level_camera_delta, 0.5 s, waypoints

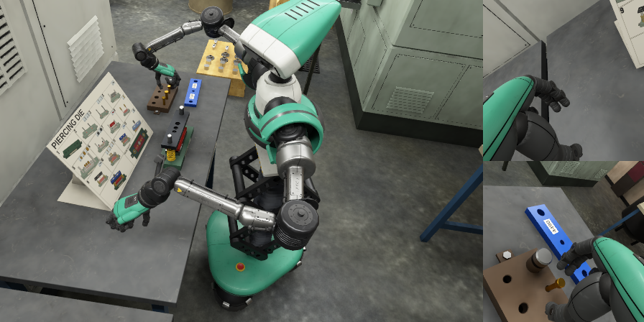R -243 920 1378, 5 100 2, 91 -6 40, 46, tips 15 15 125, 24 77 125, 6 77 126, -10 40 66, -22 39 59. L -220 845 564, 0 100 0, 99 0 14, 54, tips 15 -12 124, 24 -81 126, 6 -82 126, -10 -40 66, -21 -39 59. Base. Camera 1849, 8 70 71, 99 -11 0

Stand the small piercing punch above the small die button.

R500499500500500500483t500508500i500490500m500488500r500500500l500500500 L500500500500500499501t500501500i500500500m500500500r500500500l500500500 B500500500
